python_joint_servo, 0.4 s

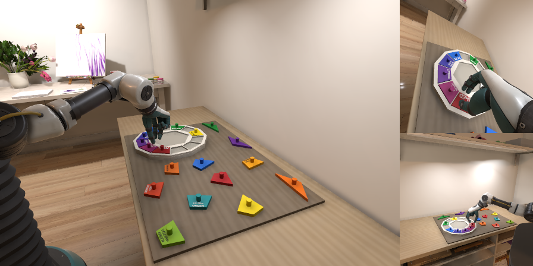R joints 11 38 94 50 -67 -20, 488 -403 77, 0 -1 -100, 93 37 0, 22, tips 15 28 125, 23 66 125, 6 66 125, -9 40 66, -21 39 59. Torso joints 357. Base. Camera -28 -959 407, 75 53 -39, 56 -83 -3
arm.servo_j([0.186, 0.667, 1.646, 0.881, -1.170, -0.357])
arm.gripper.move(0.022)
arm.move_thumb(0.015, 0.028, 0.125)
arm.move_index(0.023, 0.066, 0.125)
arm.move_middle(0.006, 0.066, 0.125)
arm.move_ring(-0.009, 0.040, 0.066)
arm.move_little(-0.021, 0.039, 0.059)
torso.move(0.357)
base.move(0.000, 0.000, 0.000)

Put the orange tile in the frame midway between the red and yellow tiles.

arm.servo_j([0.111, 0.965, 1.453, 1.358, -1.063, -0.704])
arm.move_ring(-0.010, 0.040, 0.065)
